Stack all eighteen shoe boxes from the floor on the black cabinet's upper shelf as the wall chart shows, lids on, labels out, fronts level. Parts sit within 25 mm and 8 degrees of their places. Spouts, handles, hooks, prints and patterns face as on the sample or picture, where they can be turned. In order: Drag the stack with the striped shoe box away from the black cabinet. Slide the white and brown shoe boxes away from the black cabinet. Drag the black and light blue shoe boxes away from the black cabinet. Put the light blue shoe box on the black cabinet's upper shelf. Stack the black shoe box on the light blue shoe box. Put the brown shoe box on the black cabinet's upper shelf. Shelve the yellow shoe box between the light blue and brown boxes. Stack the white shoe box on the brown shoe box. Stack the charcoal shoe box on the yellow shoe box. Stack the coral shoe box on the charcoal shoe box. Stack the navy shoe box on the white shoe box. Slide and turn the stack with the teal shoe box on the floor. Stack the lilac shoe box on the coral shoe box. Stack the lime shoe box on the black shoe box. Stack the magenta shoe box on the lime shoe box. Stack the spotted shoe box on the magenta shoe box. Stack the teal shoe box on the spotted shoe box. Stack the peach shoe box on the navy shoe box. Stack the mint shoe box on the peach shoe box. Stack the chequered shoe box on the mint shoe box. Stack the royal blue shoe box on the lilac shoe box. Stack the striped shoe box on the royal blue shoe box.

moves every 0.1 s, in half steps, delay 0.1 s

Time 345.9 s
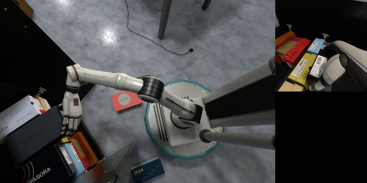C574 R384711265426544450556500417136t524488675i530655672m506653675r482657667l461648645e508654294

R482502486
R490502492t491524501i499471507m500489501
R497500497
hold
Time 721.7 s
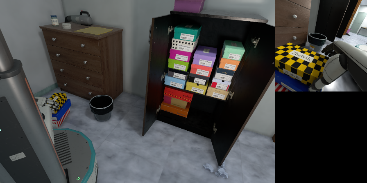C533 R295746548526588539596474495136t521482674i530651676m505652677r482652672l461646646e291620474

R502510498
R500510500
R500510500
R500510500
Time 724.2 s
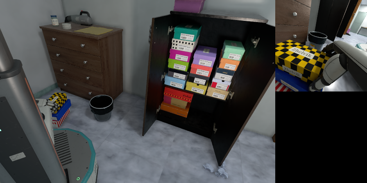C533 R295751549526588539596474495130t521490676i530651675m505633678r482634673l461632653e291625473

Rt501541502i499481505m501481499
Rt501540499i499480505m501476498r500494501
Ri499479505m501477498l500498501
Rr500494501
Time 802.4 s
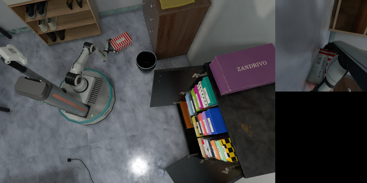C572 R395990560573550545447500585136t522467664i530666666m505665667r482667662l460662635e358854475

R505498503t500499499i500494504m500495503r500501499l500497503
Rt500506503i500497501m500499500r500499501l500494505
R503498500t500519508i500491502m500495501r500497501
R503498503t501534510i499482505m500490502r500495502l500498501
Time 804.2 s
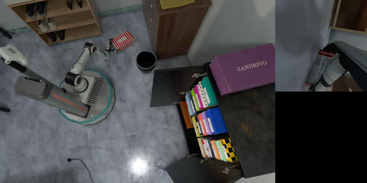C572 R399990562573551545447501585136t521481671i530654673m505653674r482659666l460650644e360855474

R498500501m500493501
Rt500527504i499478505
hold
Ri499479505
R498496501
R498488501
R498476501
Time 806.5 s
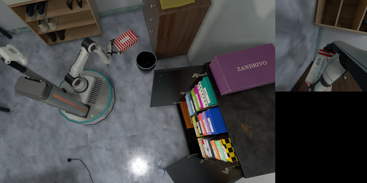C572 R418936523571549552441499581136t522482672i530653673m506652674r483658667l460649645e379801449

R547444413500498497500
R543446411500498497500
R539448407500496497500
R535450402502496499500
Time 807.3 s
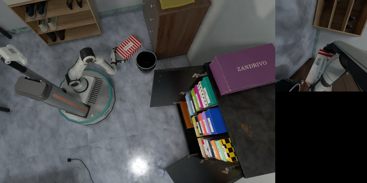C572 R432914483567546558434499576136t522482672i531653673m506652674r483658666l461649644e386782414

R507458397500496497500
R501458397499496498500
R497458398499498498500
R488460397499498498500t496522503i498476506m499492501r501493503l500499501
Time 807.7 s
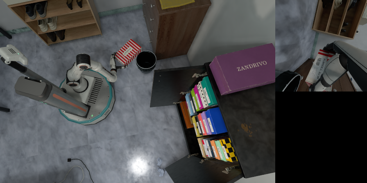C572 R433905461564546562431500572136t522482672i531653673m506652674r483658666l461649644e381775397

R481464398500496500500
R475464400500496500500
R468464401499496498500
R462466403499496498500r502492503
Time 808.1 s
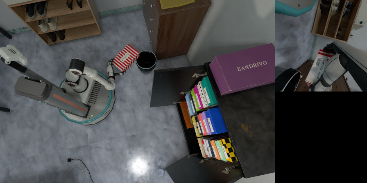C572 R427897439562545565428499569136t522482672i530653673m506652674r482658667l460648645e373770385

R459466406499496498500
R452468410499496498500
R446468412500496500500
R440470414500496500500
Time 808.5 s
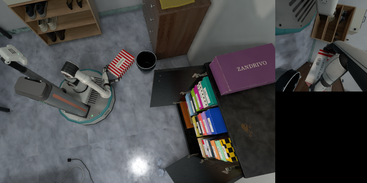C572 R417890418559544567425500566136t523482672i530653673m506652674r482658667l460648645e362766377

R437470420499496498500
R435472427499496498500
R440476438498496501500
R453482454498496501500
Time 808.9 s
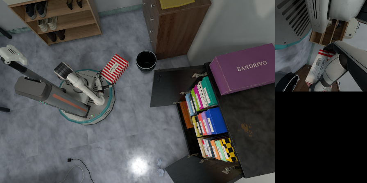C572 R403883402557544569423500564136t523482672i530653673m506652674r482658667l460648645e352764374

R464486467
R481494484500498500500
hold
hold
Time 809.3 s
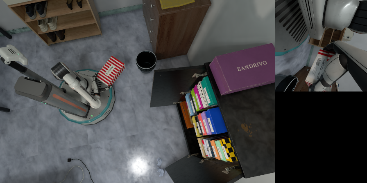C572 R396881396556544570422500562136t523482672i530653673m506652674r482658667l460648645e348763374

hold
hold
hold
R500496500
R500488500e502488499
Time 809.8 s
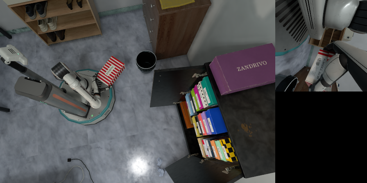C572 R396881396556544570422500562136t523482672i530653673m506652674r482658667l460648645e348763374

R500476500e503474497
R500464500e503462497
R500456500e498458501
R500446500e494456508
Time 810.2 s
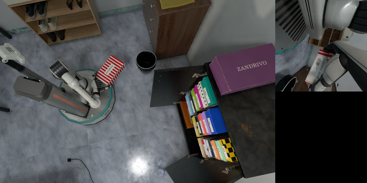C572 R396875396556544570422500562136t523482672i530653673m506652674r482658667l460648645e348758374

R500450500e494458505
R501458502e500460500
R500460503e503460497
R498458501e502460499
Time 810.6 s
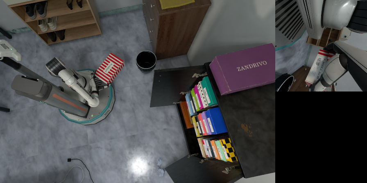C572 R397865396556545570422500562136t523482672i530653673m506652674r482658667l460648645e346748375

R500460500e503460497
R500462500e503462497
R500462500t494523503i499476506m500493501r502491503l502500500e503462497
R498460501e502462499
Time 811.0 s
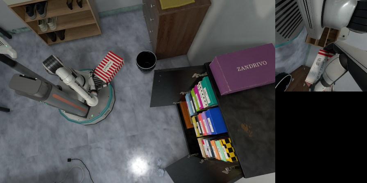C572 R397856396556544570422500562136t523482672i530653673m506652674r482658667l460648645e347740375

R498460501e502460499
R500458500e502460499
R500460500e503462497
R500460500e503460497
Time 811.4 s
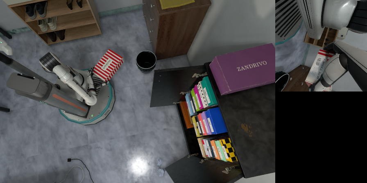C572 R397847396556544570422500562136t522482672i531653673m506652674r483658667l461648645e346731375

R498460501e503460497
R500464503e506460495
R501476502e511466488
R500486500e509482492
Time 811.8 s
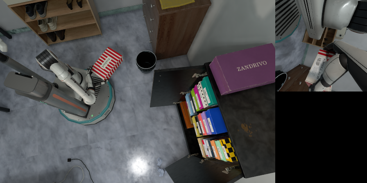C572 R396839396556544570422500562136t522482672i531653673m506652674r483658667l461649645e347722374

R500496500
hold
hold
hold
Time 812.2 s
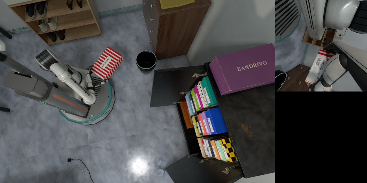C572 R397839396556544570422500562136t522482672i531653673m506652674r483658667l461648645e348720373

B499499499
B493494491
B482487479
B471479466
B462473455
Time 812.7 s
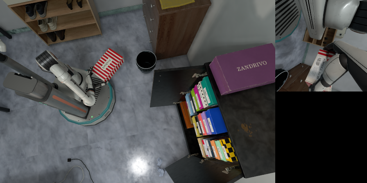C572 R399839390558545568424500565136t522482672i531653673m506652674r483658667l461649645e349720369

B455469447
B450466442
Rt495523503i499475506r502491503l500500499 B449465440
B450466440
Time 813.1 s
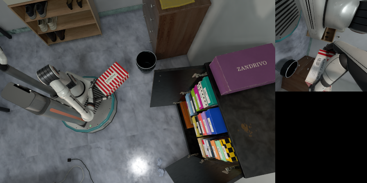C572 R407839357568544559434500575136t522482672i531653673m506652674r483658667l461649645e355720344

B454468444
R499498502 B461473453
B468478461
B479485474
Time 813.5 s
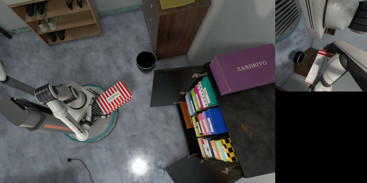C572 R410839320576544547448500585136t523482672i531653673m506652674r483658667l461648644e357720316

B490492487
B501496493
B511491487
B520482476
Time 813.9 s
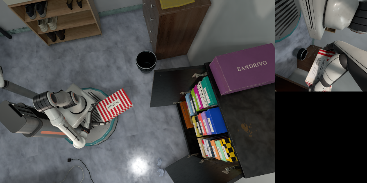C572 R410838309579544543452500588136t523482672i531653673m506652674r483658667l461648644e356720308

B527473464
B533466455
B539460447
B543456441
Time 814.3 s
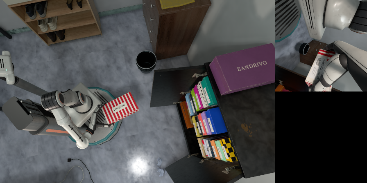C572 R423838304583544534462500592136t523482672i531653673m506652674r483658667l461649644e370720308

B544455439
B545455438
Ri498475506m499493501l501499501 B543456440
B540459445
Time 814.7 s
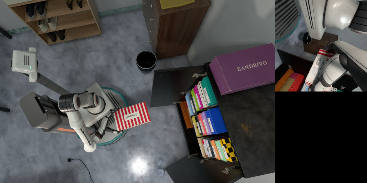C572 R446838290588544519479500598136t523482672i531653673m506652674r483658667l461649644e395720304

B534465453
B528473462
B521480472
B512489484
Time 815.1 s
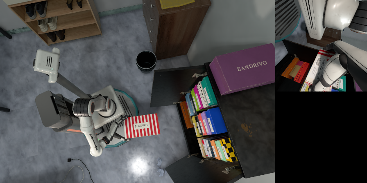C572 R463839276589545506494500600136t523482672i530653673m506652674r483658667l461648645e414720297

hold
hold
hold
hold
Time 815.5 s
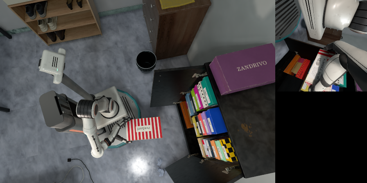C572 R466838273590544503496500600136t523482672i530653673m506652674r483658667l461648645e417720296

hold
R508484496
R518466488500498500500
R532448482
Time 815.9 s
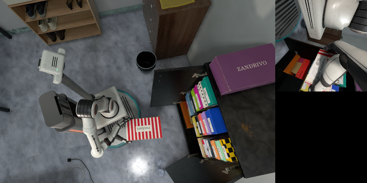C572 R466837273590544503497500600136t523482672i530653673m506652674r483658667l461648645e417720297

R542434480500496498500
R548420478500496496500
R554412478500496496500
R558410480500494496500
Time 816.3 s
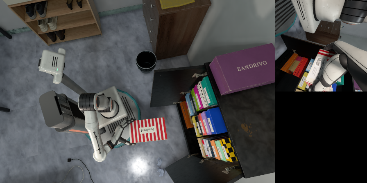C572 R475823269589546505494500600136t523482672i530653673m506652674r483658667l461648645e420718306

R560412482500494494500
R560412484500496494500
R562410486500496494500
R564414490500496494500
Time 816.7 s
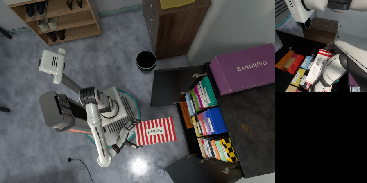C572 R487804265588546508491500600136t523482672i530653673m506652674r483658667l461648645e421717314

R568414492500496494500
R568414496500494494500
R568412498
R568414502502496496500
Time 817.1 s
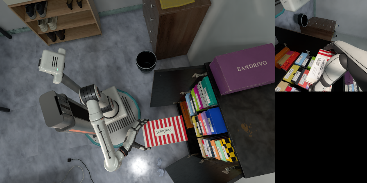C572 R501785263588546511487500599136t523482672i530653673m506652674r483658667l461648645e421717315

R568416504500496496500
R570418506500496496500
R568418510500496494500
R564424512502496494500
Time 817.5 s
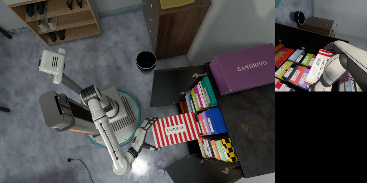C572 R516767264588546514484500599136t523482672i530653673m506652674r483658667l461648645e423717314

R558430514502496496500
R544448512500498496500
R530460510
R514480504
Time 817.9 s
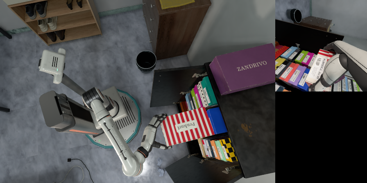C572 R529752267588545517481500598136t523482672i530653673m506652674r483658667l461648645e426717310

hold
hold
hold
Rm500493501r502492503l500499501
